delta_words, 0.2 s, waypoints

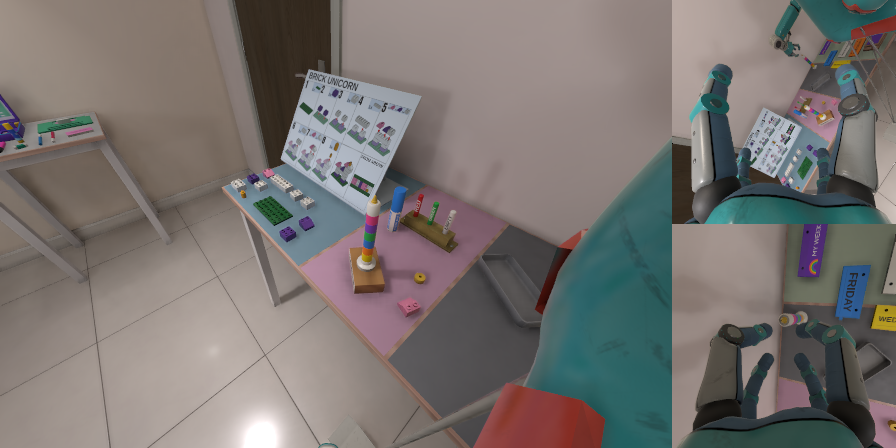R 557 206 300, 47 88 -6, -88 47 5, 39, tips 0 -26 123, 26 0 123, 0 26 123, -27 0 123. L -253 -102 128, 92 28 27, 25 12 -96, 126, tips 0 73 123, 73 0 123, 0 -73 123, -73 0 123. Base. Head -42 42. Camera 456, 0 67 74, 100 0 0

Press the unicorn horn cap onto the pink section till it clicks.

R left 1 down 7 away 1 tipright 1 open 1t500500500i500500499m500501500r499500500 L right 0 B500500500
